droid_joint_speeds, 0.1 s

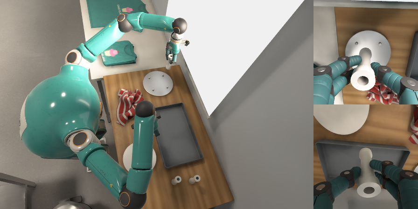R joints 133 89 -58 125 114 -101 -29, 409 -217 202, 26 5 -96, -18 98 0, 13, tips 0 -15 145, 12 14 147, -12 16 147. L joints 144 53 -86 61 -68 107 -49, 596 161 217, -1 1 -100, 0 -100 -1, 12, tips 0 15 145, 12 -15 146, -12 -14 146. Torso joints 338. Base. Camera 245 -532 1059, 21 44 -87, 96 -24 11

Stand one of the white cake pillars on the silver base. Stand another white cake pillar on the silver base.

[-0.01, 0.01, 0.00, 0.00, 0.00, 0.00, -0.01, 1.00, 0.000, 0.000, 0.000, 0.000, 0.000, 0.000, 0.000, 0.000, 0.000, -0.28, 0.16, 0.00, 0.48, -0.08, -0.34, 0.20, 1.00, 0.000, 0.000, 0.000, 0.000, 0.000, 0.000, 0.000, 0.000, 0.000, 0.000, 0.000, 0.000, 0.00]
